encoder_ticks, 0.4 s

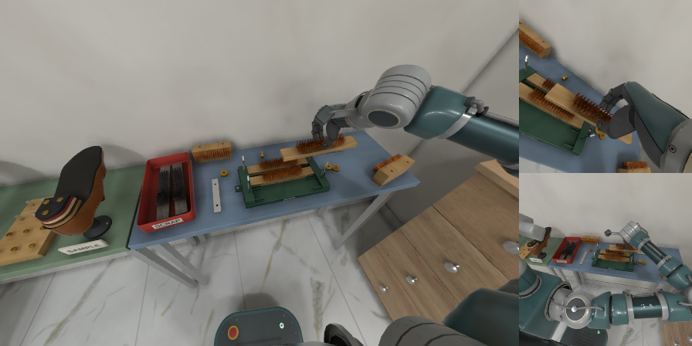R joints 112 74 -96 126 68 -69 49, 504 -230 996, 16 -3 -99, 98 12 15, 23, tips 15 28 124, 24 66 125, 6 66 125, -10 42 56, -22 41 51. Torso joints 581. Base. Camera 131 -13 1300, 66 -7 -75, -11 -99 0
3322,2891,959,3483,2827,1261,2603,23,15,28,124,24,66,125,6,66,125,-10,42,56,-22,41,51,581,0,0,2048

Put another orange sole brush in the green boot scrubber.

3311,2778,934,3609,2706,1199,2841,8,17,46,119,23,57,123,6,57,122,-10,42,56,-22,41,51,579,0,0,2048
